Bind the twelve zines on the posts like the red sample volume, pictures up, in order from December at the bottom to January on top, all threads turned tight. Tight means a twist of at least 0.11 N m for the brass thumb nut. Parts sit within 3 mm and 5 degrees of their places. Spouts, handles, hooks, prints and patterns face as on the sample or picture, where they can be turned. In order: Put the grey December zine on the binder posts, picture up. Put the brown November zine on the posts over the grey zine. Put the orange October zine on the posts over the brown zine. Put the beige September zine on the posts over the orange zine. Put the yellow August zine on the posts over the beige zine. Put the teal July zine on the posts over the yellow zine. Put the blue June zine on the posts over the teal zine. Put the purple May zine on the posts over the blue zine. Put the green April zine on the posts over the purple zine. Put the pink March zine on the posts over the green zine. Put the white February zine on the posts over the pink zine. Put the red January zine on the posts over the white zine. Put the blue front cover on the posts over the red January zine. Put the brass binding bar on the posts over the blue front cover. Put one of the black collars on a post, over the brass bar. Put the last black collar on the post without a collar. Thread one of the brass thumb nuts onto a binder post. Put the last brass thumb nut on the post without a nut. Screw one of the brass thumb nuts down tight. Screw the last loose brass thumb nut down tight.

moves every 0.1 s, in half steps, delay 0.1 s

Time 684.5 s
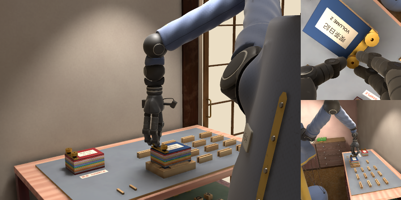C511 R500600586500600500449500414014t500481676i515518678m485517677e597461582

R502496494501598498500i500495499
R502496494500598500500t500507497
R501498496500598500500
R501496496500596500500
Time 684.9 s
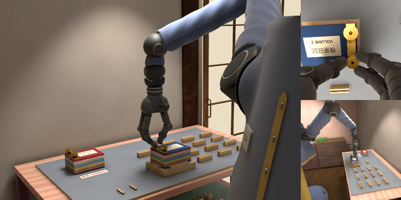C511 R501600585500600500405500469014t500482676i515518678m485517677e598464583

R499496496498596499500t500506498i500495498e505526512
R499498496498598499500
R499498496500598500500
R499496496500598500500t500504499i500497499m500498500
